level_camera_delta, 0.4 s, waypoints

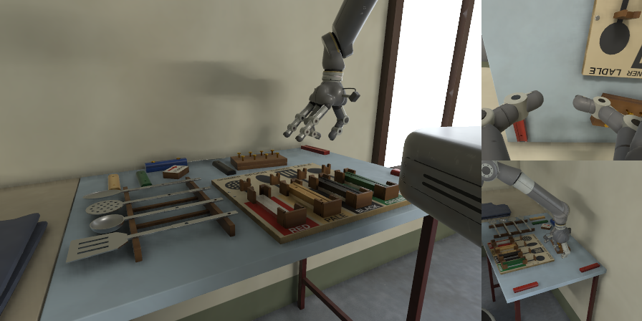R 265 160 865, -8 100 4, -88 -5 -46, 41, tips 0 -38 163, 30 125 157, 0 26 160, -30 125 157. Camera 248, -1 26 97, 100 2 0

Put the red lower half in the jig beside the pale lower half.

R514507575503499502491t500507497i500500500m500499500r500500500
